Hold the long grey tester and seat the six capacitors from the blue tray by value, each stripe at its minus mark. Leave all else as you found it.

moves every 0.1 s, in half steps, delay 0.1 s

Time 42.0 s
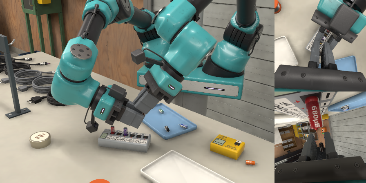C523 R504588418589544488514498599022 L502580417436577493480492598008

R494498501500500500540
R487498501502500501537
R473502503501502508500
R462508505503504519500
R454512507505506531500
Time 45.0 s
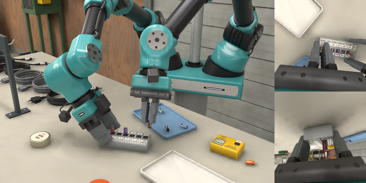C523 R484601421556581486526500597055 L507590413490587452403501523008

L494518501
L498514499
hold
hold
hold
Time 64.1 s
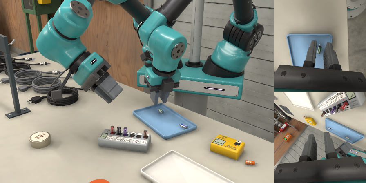C523 R487574423571567481448569550020 L518599467490596527594500535020

R500500500426432514500 L500504500
R500502500426434514500
R500500500425432516500
R500500500425434516500
R500500500424434515500
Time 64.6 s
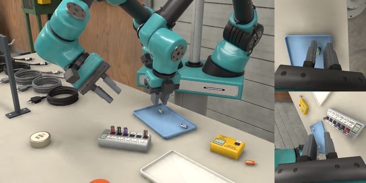C523 R487574423574564481434564460020 L518599467490596527594500535020

R500500500424434515500
R500500500425436516500
R500500500434446515500
R500500500446456511500
R500500500463470508500
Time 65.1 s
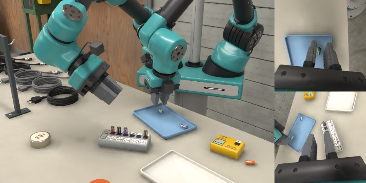C523 R488575423576562481467511406020 L518599467490596527594500535020

R500500500477482506500
R500498500489490502500
hold
hold
hold
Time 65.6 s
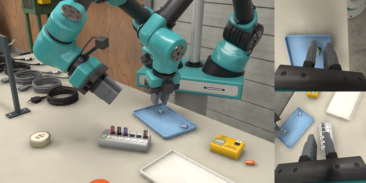C523 R488574423577561481476500403020 L518599467490596527594500535020

L500506500498500499495
L500512500
L502516501
L503518500
L501518498
L500516500
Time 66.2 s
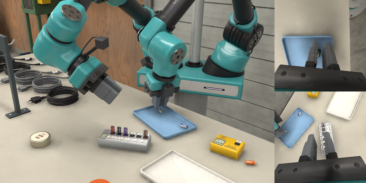C523 R488574423577561481475500403020 L518603467491596526594500535015

L500510500
L500504500500500500485
hold
hold
hold
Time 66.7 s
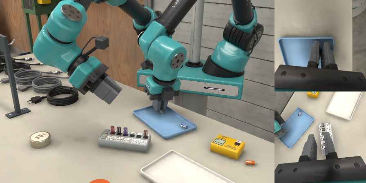C523 R488574423577561481475500403020 L518605467491596526594500535009

L500498500
L500488500
L500474500
L500460497500498500500
L498452496500492500500
L493454493503480500500
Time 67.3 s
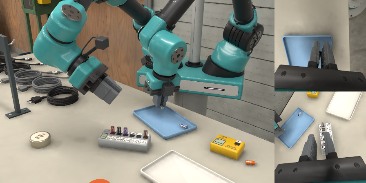C523 R488574423577561481475500403020 L518598466490596526593500536009

L488462486506466499500
L482478477507450500500
L479488468510436500500
L476492461516422499500
L473492454523408499500
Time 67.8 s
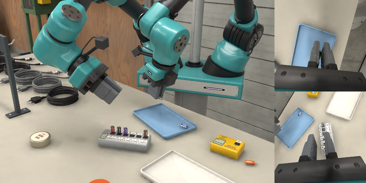C523 R488574423577561481475500403020 L514591460480595526569495573009

L472492449527402499500
L475492448532400500500
L479492446539400500500
L481492443543402501500
L485494445548404502500
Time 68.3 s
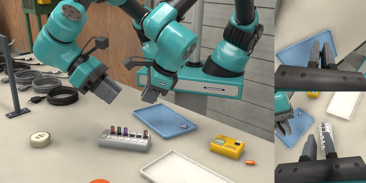C523 R488574423577561481475500403020 L507589446457587524484467593009

L487496449549406503500
L488498450557408503500
L490498454561410504500
L492502455565414504500
L490502462569416506500
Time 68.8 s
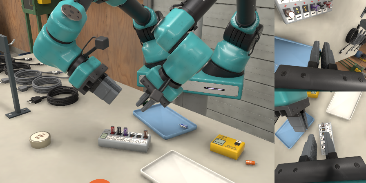C523 R488574423577561481475500403020 L504588433437575519429434523009

L491504464573420507500
L488502468575424508500
L486504471579428509500
L487500474578434511500
R504500498 L486500478574444510500
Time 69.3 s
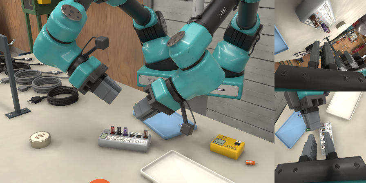C523 R488574423577561481475500403020 L501589424420558514451449430009

R511500495 L485500482566452510500
R523502492 L489500488553464508500
R534500490 L491498489541474507500
R538500488 L493498493531482505500
R534500487 L495498497519490504500
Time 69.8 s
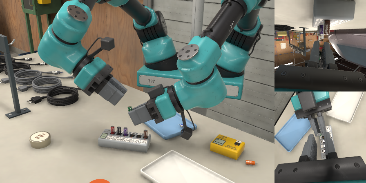C523 R493574421577561481475500403020 L497588420411545510485492402009

R520500492
R509500497 L500500500502498501500
hold
hold
hold
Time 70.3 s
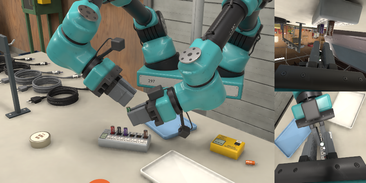C523 R497574420577561481475500403020 L497588420410543510488498401009

R500504500500504500497
R501508498502506501500
R501512498503508500500
R501514498501506498500
R501514498
R503512500500502500500
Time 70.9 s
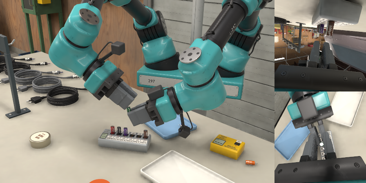C523 R497577419576561478471501404017 L497588420410543510488497401009

R503508500
hold
hold
R500500500500500500483
hold
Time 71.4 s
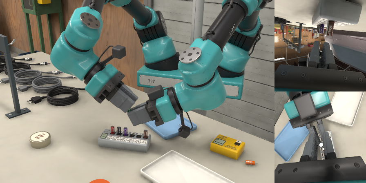C523 R498579419576561477470501405017 L497588420410544510488497401009

hold
hold
L500500500500500500513
hold
hold
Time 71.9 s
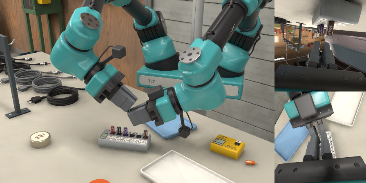C523 R498579419576561477470501405008 L497588420411544510488498401013

hold
L501500498500500500540
L506498499500500500540
L513498499498500499537
L518500495499502494500
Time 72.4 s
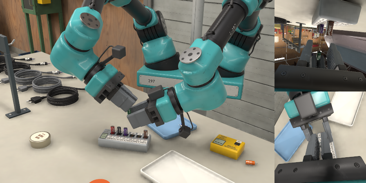C523 R498579419576561477470502405008 L498588419411544510488498401044

L519506494500504490500
L516510491499508484500
L512514489499510480500
L510518490499512477500
L510518490499512477500
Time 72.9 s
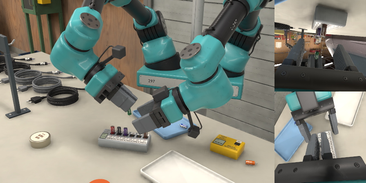C523 R498579419576561477470502405008 L502590417418555515481499402068

L509512491498508482500
L506508495499506487500
L502506497
hold
hold
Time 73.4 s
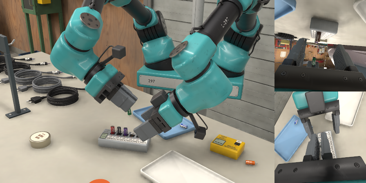C523 R498579419576561477470502405008 L504593415426564520475501403068

hold
R507508497501498506500 L499506502
R515516496502496511500 L499516502
R523526494504496515500 L500524500
R525532496505496518500 L500526500500500500494
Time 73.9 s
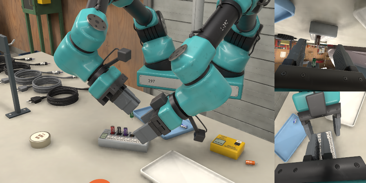C523 R500582419572567480472501404008 L504596416426564519475501403068

R525538496506494516500 L498524499
R519540497504496512500 L497516500500500500473
R509536497 L500508500
R503524500500500503500
R500514500
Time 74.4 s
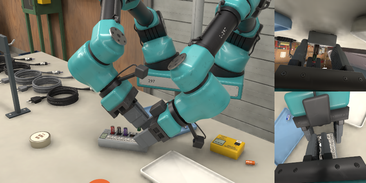C523 R504591418566574484474501403008 L503599416426564520475501403054

R500506500
R500502500
hold
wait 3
R498502499499500502500
hold
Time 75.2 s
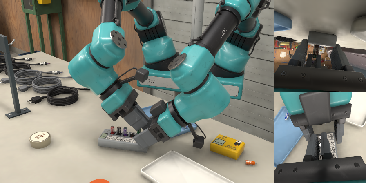C523 R504592418565574484475501403008 L503599416426564519475501403054

R498504499
R500506500
R500508500
R500508500
hold
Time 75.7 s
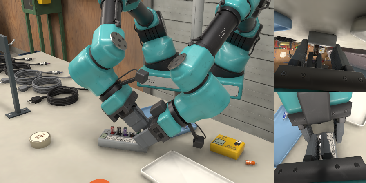C523 R504593418565574483475501403008 L503599416426564519475501403054

hold
R500508500
R500510500
R500514500
R500516500
R500516500
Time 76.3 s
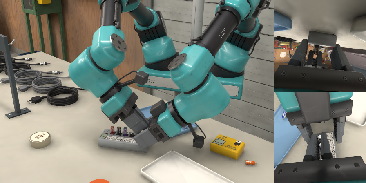C523 R504595418565574483475501403008 L503599416426564519475501403054

R500512500
hold
hold
R502510501
R502506501500500500510 L500502500500500500514
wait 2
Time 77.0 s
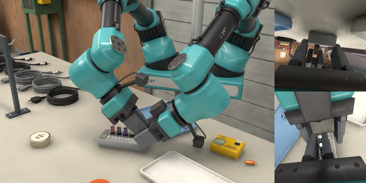C523 R504595418565574483474501403018 L503599416426564519475501403054

hold
hold
hold
L500502500
hold
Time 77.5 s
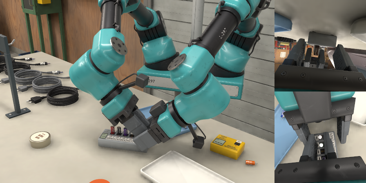C523 R504596418565574483475501403018 L503600416426564519475501403068

R498496499 L500498500
R498486499 L500486500
R500474500 L500472500
R494458501498500496500 L502460501496502499500
R488448504496500488503 L503458502491506499460
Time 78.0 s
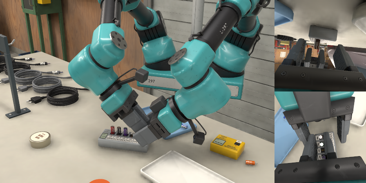C523 R504590418566573483475500403018 L504595416426565519475500403068

R478446507493500478500 L505466506483516500460
R473452508492500473500 L510484510472526498460
R471458507493498471500 L514496515458538497462
R471460507492498473500 L517498517446550497500
R477470506493500475500 L522500520437562495500
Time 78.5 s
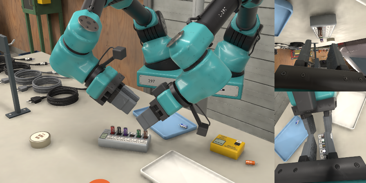C523 R497577419581555479475500403021 L507590419433572518448471420031

R482480505495500482500 L524498524432572492500
R492490501497498491500 L526500526432580492500
R497496500 L526500526435586491500
R500500500 L529502525439588489500
L528498527442590489500
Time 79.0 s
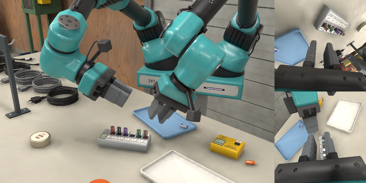C523 R495574420586547478476499403021 L514590425450586513414450503020

L526500526448592488500
L526500526451596486500
L529502525454598485500
L526500526460598484500
L526500526465600483500
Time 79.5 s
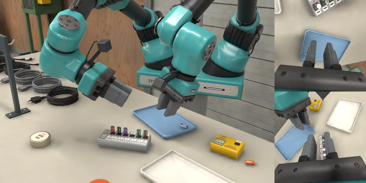C523 R495574420586547478476500403021 L522590432472596507454480587020

L526500526469602481500
L526498526475600480500
L524502524479594481500
L522504520485584482500
L517508517491568484500
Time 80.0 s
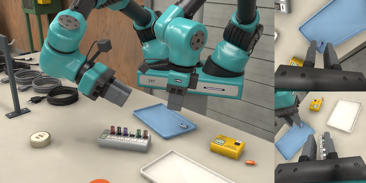C523 R495574420586547478476500403021 L528590439493600502540501591020

L514524512494550488500
L510540510496536492500
L507544505499520494500
L502540501
L500526500
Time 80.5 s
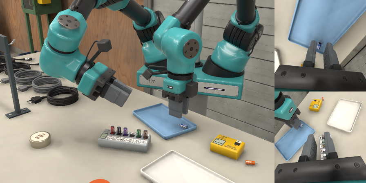C523 R495574420586547478476500403021 L531599441500600500565500576020

hold
L500500500
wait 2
L500506500500500500495
L500512500
L499516502
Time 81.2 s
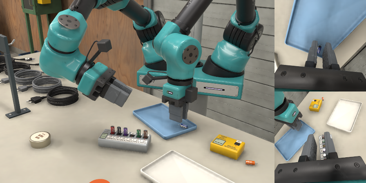C523 R495574420586547478476500403021 L531602441500600500565500576015

L499518502
L500520500500498500500
L500518500
L500510500
L500502500500500500485
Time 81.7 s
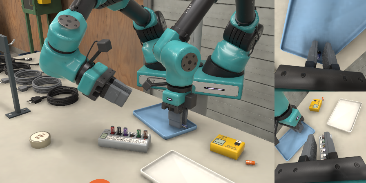C523 R495574420586547478476500403021 L530606441500600500564500577015

L501500498
hold
L500500500
L500498500
L500486500
L500472500
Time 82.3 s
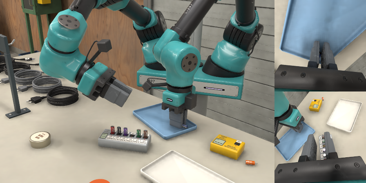C523 R495574420586547478476500403021 L531606441500600500564500577009

L498460499500496503500
L496454499500492503500
L491454496501480506500
L484462489502466511500
L478476482506450516500
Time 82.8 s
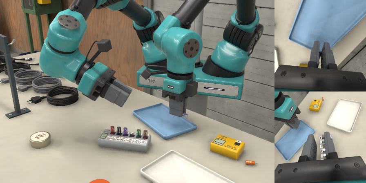C523 R495574420586547478476500403021 L529594440496600500555502583009

L473486479510438521500
L468488473514422525500
L465486470519410528500
L466488469527406531500
L470488467534406531500
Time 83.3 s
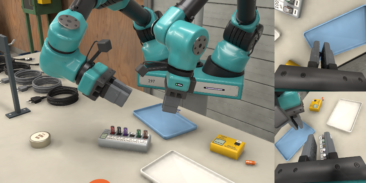C523 R495574420586547478476499403021 L521590434474596502488494599009

L471490468540408530500
L472490471545410529500
L475494470551412528500
L475496473557416527500
L477500477561420528500
